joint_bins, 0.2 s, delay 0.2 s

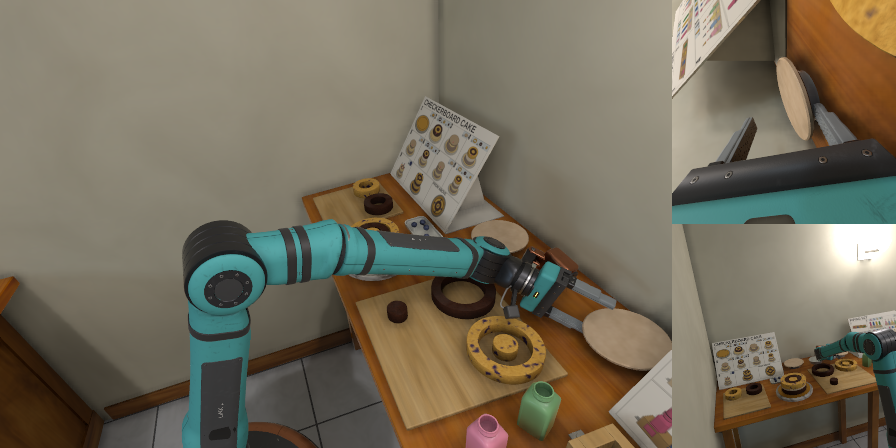R joints 28 14 104 -90 54 23, 693 -538 59, 8 -96 -27, -2 27 -96, 81. Base. Camera 39 -569 702, 56 61 -56, 65 -74 -16

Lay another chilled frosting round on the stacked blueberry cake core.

128 128 128 128 128 127 94 128 128 128
